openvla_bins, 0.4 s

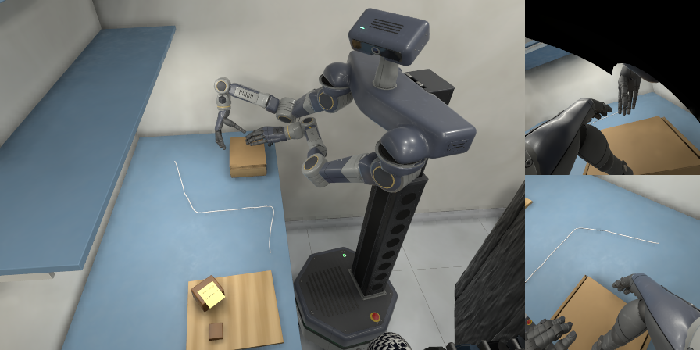R -130 -159 1524, 62 73 30, -78 60 17, 96, tips 15 -12 123, 21 105 124, 4 106 126, -13 107 122, -28 104 102. L -15 -150 1511, -57 40 72, 82 20 54, 96, tips 15 12 123, 21 -106 124, 4 -106 125, -12 -107 122, -28 -102 103. Base. Camera 1026, -3 -74 -67

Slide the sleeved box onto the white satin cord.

128 135 135 128 128 128 255 128 128 128 128 128 128 128 128 128 128 128 128 128 128 128 128 136 136 128 128 128 255 128 128 128 128 128 128 128 128 128 128 128 128 128 128 128 128 128 128
